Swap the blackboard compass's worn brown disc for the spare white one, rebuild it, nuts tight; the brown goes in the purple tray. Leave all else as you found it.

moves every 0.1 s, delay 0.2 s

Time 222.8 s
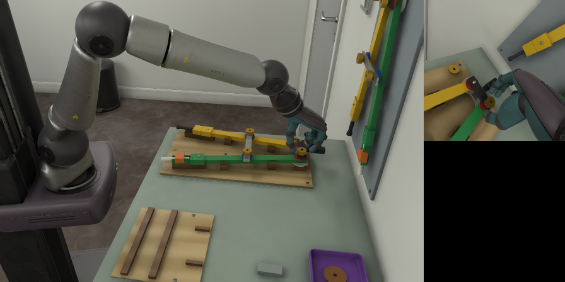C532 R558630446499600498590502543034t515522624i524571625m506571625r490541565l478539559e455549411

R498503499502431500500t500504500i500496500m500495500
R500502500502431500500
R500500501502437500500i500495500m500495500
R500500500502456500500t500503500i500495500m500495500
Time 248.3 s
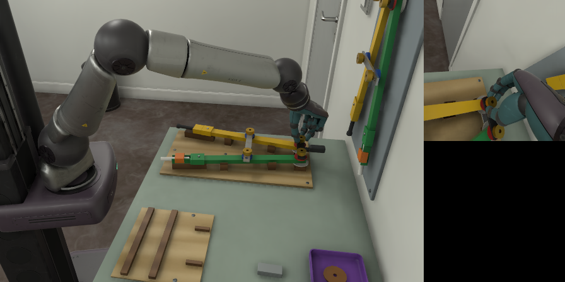C532 R561630460499600500584501555015t514531624i524560625m506561626r490543556l478542551e460551415

R500495500499546499500
R499496501499549499500
R498496502499554499500
R497497503499559499500e508511554
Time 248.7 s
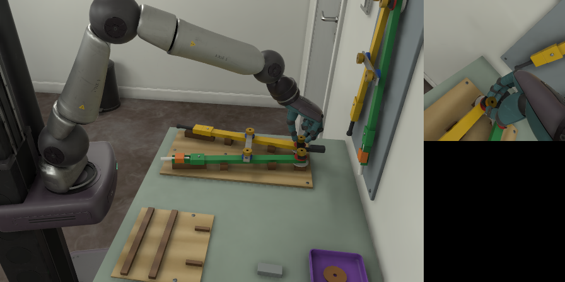C532 R561630460498600500600502497015t515531624i524560625m506561626r490543556l478542551e454544441

R497499504499563499500t504516495
R497500504498565499500
R497500503498566499500
R498501503498566500500t503512496i498491497m500492497
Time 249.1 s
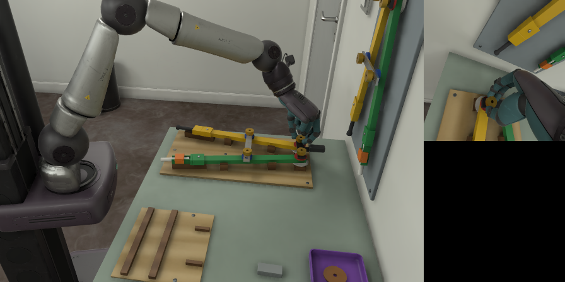C532 R560630460499600501581502441015t515531624i524561625m506561626r490543556l478542551e456547454

R498500502499564500500t500504499i499497499m500497499
R498500501500555500500t499499500i500501500m500501500
R498499502500520500500t499497500i500503500m500504500
R497499502500481501500t500495500i500505500m500505500
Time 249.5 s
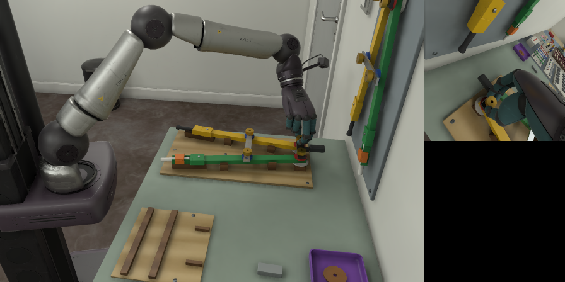C532 R560631460500600500517500401016t516530624i524561626m506561626r490543556l478542551e468561467

R497497502500449501500t500491500i500510499m500510499r500498504l500498504e462456486
R497496501500434500500t500494500i499510499m500509499r500499504l500499503
R499495499500428500500t500497500i499506499m500505499r500498507l501498506
R501495497500427500500i500501500m500500501l501499504
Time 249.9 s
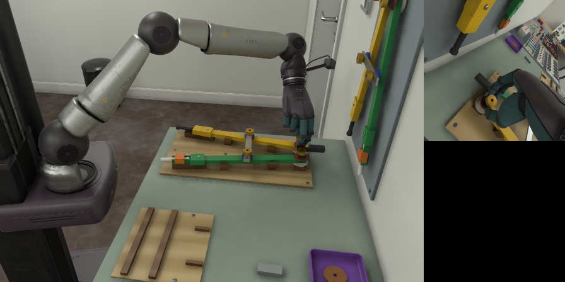C532 R560631461500600500519500402027t515525624i524568626m506568626r490542556l478541552e468561467

R502495497500430499500i500498500m500498500r500500504l500500503
R502495496500435499500r500500502l500500502
R501495497500440498500i500499501r500500502
R501496497500444498500
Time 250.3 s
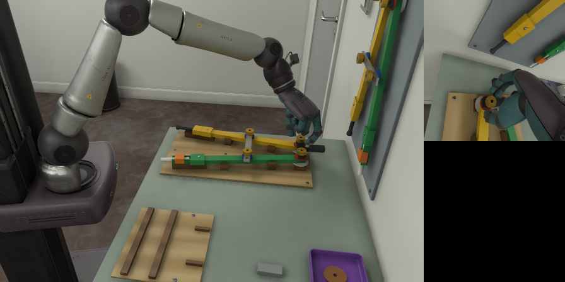C532 R560630461498600500590502456035t515522624i524572625m506572625r490541564l478540557e454545449

R500496497501446499500r500500502l501500501e507507432
R500497497501447499500e514516428
R500498496501445499500
R499500496502442499500
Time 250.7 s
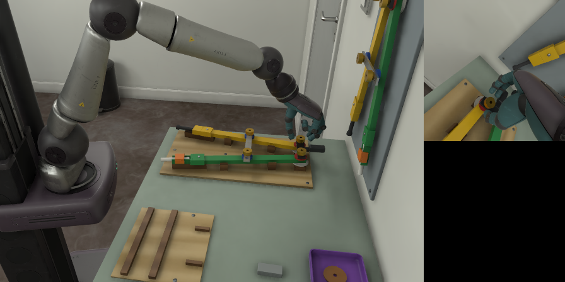C532 R561629460498600499598502521034t515522624i524572626m506571625r490541566l479539559e456546428

R499502496502436499500
R499503497502432499500t500504500i500494499m500496500
R499502499502432499500i500493499
R500500501502436500500t500504500m500496500
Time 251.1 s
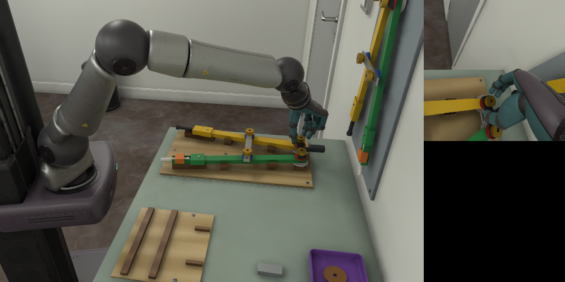C532 R560630460499600498562502579034t515522624i524572626m506571625r490541566l479539559e467561407

R500500501502454500500t500504500i500496500m500496500
R499500500501475501500i500496500m500496500
Rt500503500i500496500m500496500
Rt500504500i500501500m500496500
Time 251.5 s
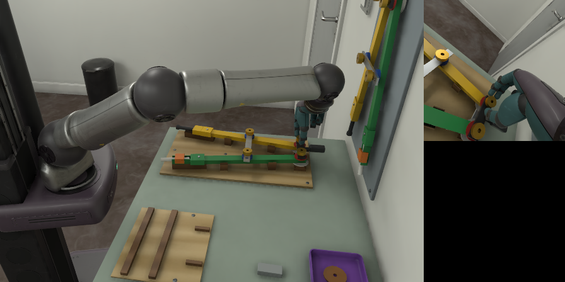C532 R561630460500600500503500600024t515527624i524565625m506566625r490541566l479539559e479575407

Ri500501500m500501500
Rt500504500
R499500499500508500500t500504499i499497500m500496499r500500499
R499501499500526500500t500509497i499493498m500492497r500500497l500500498
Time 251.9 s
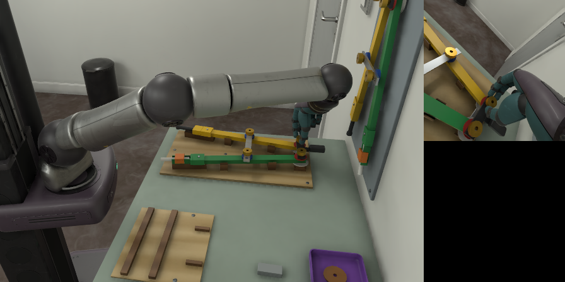C532 R561630460500600500495500600019t516530624i524564625m506565625r490541566l479539559e481577408

R499500498500544499500t500509497
R499498497500557499500t501510497r500500497l501500497
R500497497500562499500t501512496m499492497r500500497
R500496498500561499500t502514496i499494498l501501498
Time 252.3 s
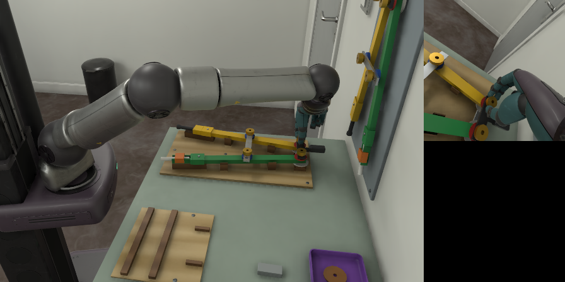C532 R561631460499600499536501593016t515532624i524562625m507564625r490541563l479539557e471566405

R500495500500557499500i499493498m499491497r500500497l500500498
R500495500500552499500l500500498
R500495500500548499500r500501497l500500498
R500495500500546499500r500501497l500501498e484481558
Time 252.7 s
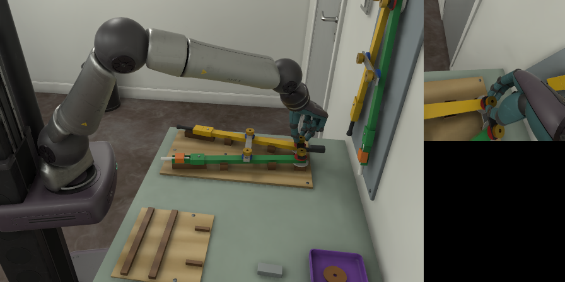C532 R561630460499600499583502556015t516532624i524562625m506563625r490540561l479540555e461553414

R500496500500546499500
R500496500500547499500
R499497501500551499500t501515495r500501498l500501498
R498498502499556499500
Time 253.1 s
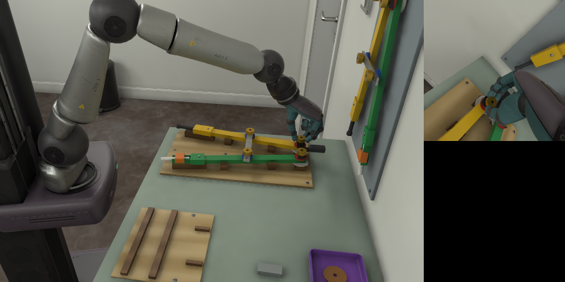C532 R561630460499600500600501504015t516531624i524561625m506562625r490541558l478541552e455545434

R498500502499560499500
R497501503499564499500
R497501502499566500500
R497502502499566500500e540543536
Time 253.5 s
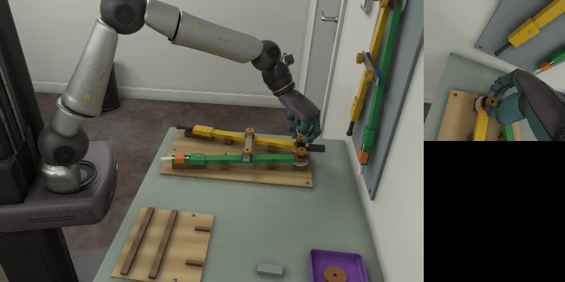C532 R561630460500600501582501442015t515532624i524561625m506563625r490542556l478541551e454546453

R498502501499565501500t501508498i499496499m500495498
R499502499500562501500t500501500i500499500m500499500
R498502500500542501500t500498500i500502500m500502500
R497501501500504502500t500496500i500504500m500503500
